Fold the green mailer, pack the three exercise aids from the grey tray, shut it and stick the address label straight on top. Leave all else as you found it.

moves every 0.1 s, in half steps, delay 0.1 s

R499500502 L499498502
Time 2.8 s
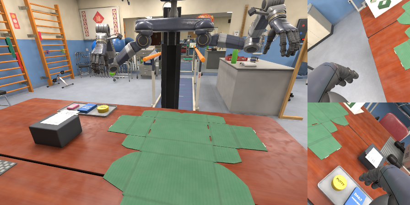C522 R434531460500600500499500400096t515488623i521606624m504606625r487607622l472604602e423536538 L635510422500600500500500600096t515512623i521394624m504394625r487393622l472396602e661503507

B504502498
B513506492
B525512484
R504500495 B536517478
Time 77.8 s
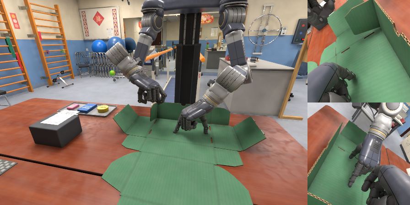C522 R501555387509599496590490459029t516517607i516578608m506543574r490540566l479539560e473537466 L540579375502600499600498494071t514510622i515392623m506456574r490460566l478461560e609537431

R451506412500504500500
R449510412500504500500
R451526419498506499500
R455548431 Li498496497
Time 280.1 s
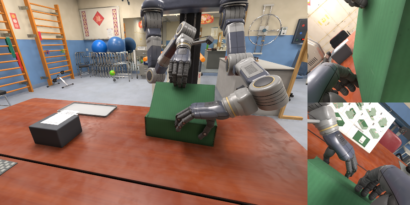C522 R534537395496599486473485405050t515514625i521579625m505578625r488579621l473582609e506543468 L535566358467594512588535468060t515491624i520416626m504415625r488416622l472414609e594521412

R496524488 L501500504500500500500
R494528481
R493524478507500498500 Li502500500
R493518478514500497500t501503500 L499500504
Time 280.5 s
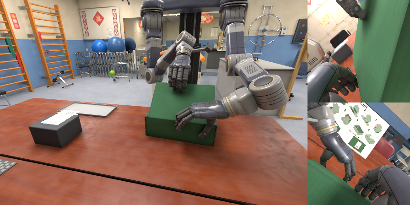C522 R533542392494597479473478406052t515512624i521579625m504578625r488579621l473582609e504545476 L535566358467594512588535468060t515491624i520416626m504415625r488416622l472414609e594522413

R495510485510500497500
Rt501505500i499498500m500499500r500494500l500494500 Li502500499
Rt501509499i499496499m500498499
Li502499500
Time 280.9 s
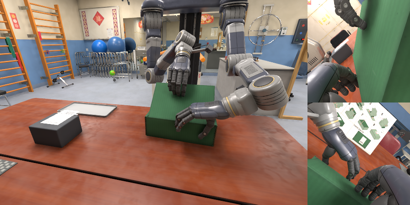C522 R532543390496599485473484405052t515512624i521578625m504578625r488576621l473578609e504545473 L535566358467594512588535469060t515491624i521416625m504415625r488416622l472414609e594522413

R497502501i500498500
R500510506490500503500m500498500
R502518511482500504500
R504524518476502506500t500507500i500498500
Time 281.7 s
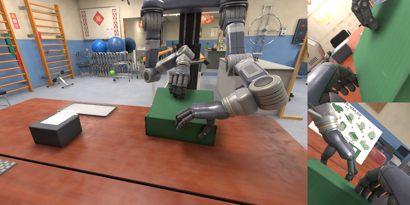C522 R533550394489591460475459412049t515513624i521577625m504578625r488574621l473576609e500547491 L535566358467594512588535469060t515491624i521416625m504415625r488416622l472414609e594522413

R504522512479500505500
R502514507489500502500
Rm499499500r501499500
Rt501504500i500499500
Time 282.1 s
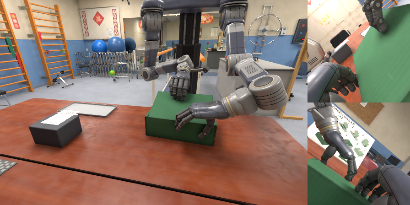C522 R534553395486585450477448418051t514512624i521579625m505578625r487575622l473576609e497547500 L535566358467594512588535469060t515491624i521416625m504415625r488416622l472414609e594522413

Rt501506500i500498500
R500500500500500500500t501504500m500499500
R499498502507500498500t500501500i500499500r499500500
R499496504516500497500t500499500i500501500m500501500r500501500l500501500
R500494506524500494500t500498500i500503500m500502500r500502500l500503500
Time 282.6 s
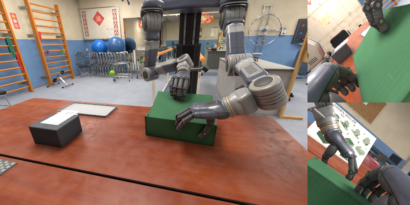C522 R534553396487588453476452416053t514511624i521578625m504579625r487575622l473576609e497547499 L535566358467594512588535468060t515491624i521416625m504415625r488416622l472414609e594521413

R501494509526500492500t500498500i500504500m500503500r500503500l500504500
R502502513526500492500t500496500i500504500m500504500r500504500l500505500
R502512518524500494500t500489500i500513500m500512500r500511500l500512499
R504522518521500495500i500515499m500514499r500518500l500512498 Li500500501
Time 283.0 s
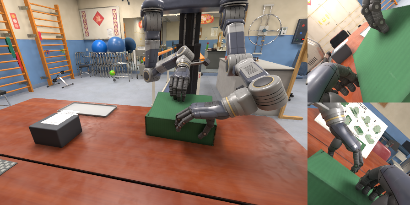C522 R535553398492595471474470408063t514507624i521585625m504586625r487580622l473582609e499547492 L535567358467594512588535468060t515491624i522415625m504415625r488416622l472414609e594522413

R503528516521500495500i500513499m500512499r500513500l500509498
R503532510519500494500t501498500i500507499m500507500
R501532504517502495500i500501500m500502500
R499518502511502498500i500496501m501500501 Li500501500
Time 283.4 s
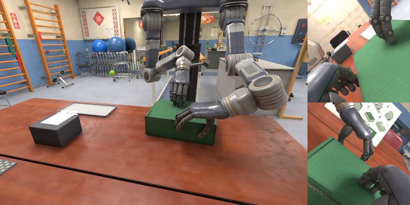C522 R536559401496599485473484405086t515499624i521600625m504600624r487595622l473593607e500547490 L535566358467594512588535468061t515491624i521415626m504415625r488416622l472414609e594522413

R499506502504500499500i500495501m500498501l500501500 Li500501499
Rm500497501
Ri500498500m500496501l500502499 Li500500499
Rm500495501
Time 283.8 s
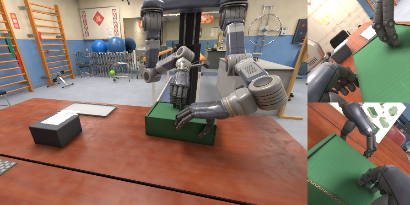C522 R535560401496599488473487405084t515499624i521595625m504600625r487595622l472595607e500547489 L535566358467594512588535468060t515491624i521416625m504415625r488416622l472414609e594522413

Rm500494501
R501500504m500493501 L500494500t500495500i500505500m500504500r500504500l500506500
R499478504m500493501l499503499 L497470490t500487501i500513501m500512500r500512500l500513500
R497452503500498500500m500493501 L498444487499500497500i500513501m500512500r500512500l500513500
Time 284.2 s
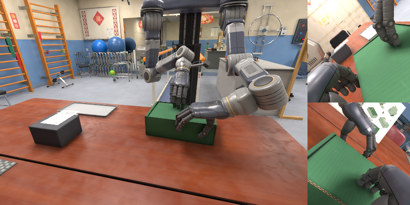C522 R535560402496599488473488405081t515499624i521594625m504596626r487595622l473593608e500547489 L535566358467594512588535468055t515488624i521419625m504418626r488418622l472418609e594521413

R480440497493494508500m500499500 L518430504499498485500t500489500i500512500m500512500r500512500l500507500
R460446494486488514500m500502499 L540432529499496474500t500496500m500505500r500505500l500506500
R449456494483484519500 L555442549499494468500t500496500m500505500r500504500
R447466494480482520500 L561452556498494465500t500499500i500502500m500501500
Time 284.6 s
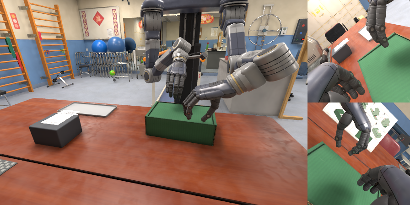C522 R529548400490598481481479404080t515499624i521594625m504593625r487595622l472596607e501547487 L541551360480598510593522470029t515476625i521433625m504431626r488431622l472430609e596523413

R443472492480482520500 L554460551499496468500t501489497i500506499m500504499
R443474492480482520500 L543470539501498475500t500498500i499500500m500501500
R443474492480482520500 L524484521501498485500i500498500
R446474491482482521500 L508494507
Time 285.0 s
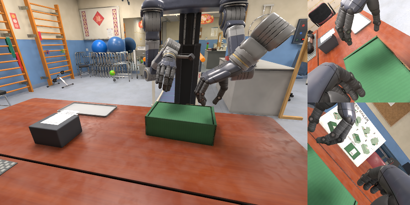C522 R516541398479591464499463407081t515499624i521594625m504594625r487595622l472596607e499547499 L553544369501600508596501473021t515471624i521436625m504434625r488433622l472431609e600527417

R453476494483484517500 Lt500501500
R463482495486488514500
R479490499493494508500
hold
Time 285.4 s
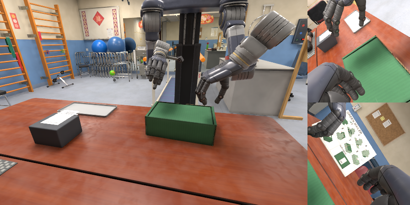C522 R506537396472583452514454412081t515499624i521594625m504594625r487595622l472596607e500545508 L553543370502600508596500473024t515473624i521433625m504434625r488433622l472431609e600527418

R499500502
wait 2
Rt500499500i500502500m500501500r500499500
Rt500496500i501505500m500504500r500482497l501492503
Rt500492499i502506500m501508500r501455480l504466501
Rt500491499i502508499m502510500r502450456l507446480
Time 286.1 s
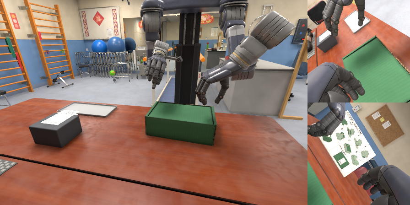C522 R506536396472583452514454412085t515497624i521597625m504596625r487589621l473594608e501545508 L553543370502600508596500473024t515473624i521433625m504434625r488433622l472431609e600527418

Ri502506499m502508500r502470452l505456456
Rm501504500r501491472l502482458
Rt500499500l499499475
Rr501500498l500501493
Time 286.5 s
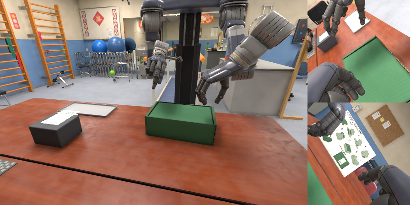C522 R506537396472583452514454412096t515488623i524606624m506606625r489540571l479537570e501545508 L553543370502600508596500473024t515473624i521433625m504434625r488433622l472431609e600527418

Rr501500498l501500498
R495500502498500499500t500505501i500496501m500496500r500500496l501501497
R471506504494500498500t500513501i500488501m500488500
R445512506491502495500t500515501i500486501m500488500
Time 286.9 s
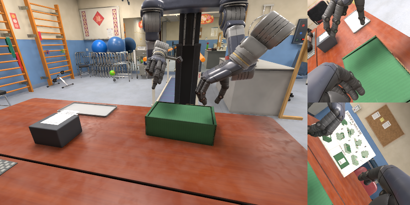C522 R506537396472583452514454412096t515489623i524604625m506605625r490540568l479539561e501545509 L553543370502600508596500473024t515473624i521433625m504434625r488433622l472431609e600527418

R420516510487504493500i500489500m500488500
R405520511484504492500i500489500m500488500
R400522511482504491500i500489500m500488500
R400520511482504491500t500502498i500489500m500488500
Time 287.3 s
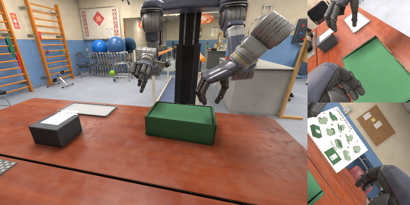C522 R492540397475580446510447416071t515504627i524589626m506591625r490540567l479539559e504542519 L553543370502600508596500473024t515473624i521433625m504434625r488433622l472431609e600527418

R400520511484504490500t500510500i500488500m500488500
R402520512484506490500t500512500i500489500m500489500
R414518510486506493500t500511500i500494500m500495500
R425514507487504495500t500510500i500497500m500496500e436484518
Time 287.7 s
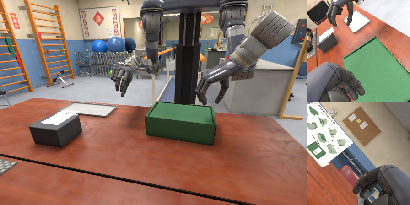C522 R467545399479574436503435424045t515513625i524572626m506573625r490540567l479539559e499540524 L553543370502600508596500473024t515473624i521433625m504434625r488433622l472431609e600527418

R432512507487502493500t500502500i500497500e427478519
R433512508489504494500t500510498i499493498m500493498r500501498l500500499e460490505 L501500503
R438512508489504494500t500502500i500500499m500499500r500500499l500500501e511514481
R441510504489504496500t500510498i500498499m500497499r500500499l500500499e536528460
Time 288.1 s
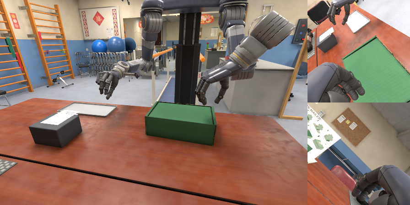C522 R451548401480569430498429430031t515521624i523566625m506568625r490540566l479539559e487537527 L553544370502600508596500473024t515473624i521433625m504434625r488433622l472431609e600527418

R430512507487504495500t500500501i500504501m500503501r500500501l500500501e537530443
R414518510486504493500i500503501e515526440
R408524507484504492500e479514452
R410530502486504493500t500499500e454504462
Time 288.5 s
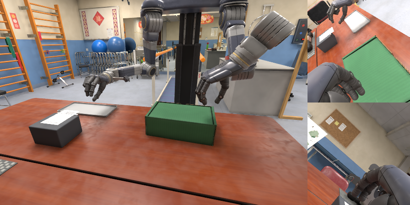C522 R434551402481563424492422438028t515525624i523568625m506568625r490540566l478539560e493543516 L553544370502600508596500473024t515473624i521433625m504434625r488433622l472431609e600527418

R429536490489504494500
R461542471
R487534472
R498514487499502502500
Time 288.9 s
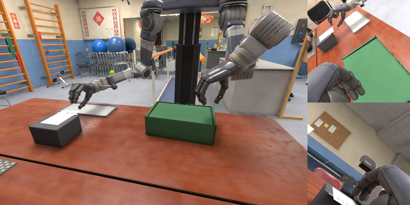C522 R419560399483557420487418444030t515524624i523569625m506569625r490540566l478539560e483543508 L553544370502600508596500473024t515473624i521433625m504434625r488433622l472431609e600527418

hold
hold
L501498503
hold
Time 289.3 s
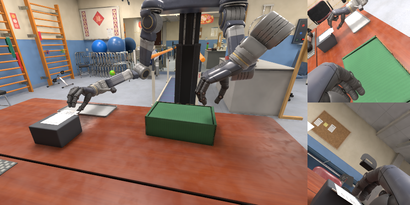C522 R419562397482557420488418444030t515524624i523569625m506569625r490540566l478539560e482543506 L553544370502600508596500473024t515473624i521433625m504434625r488433622l472431609e600527418

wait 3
R503498503
R504498501
hold
hold
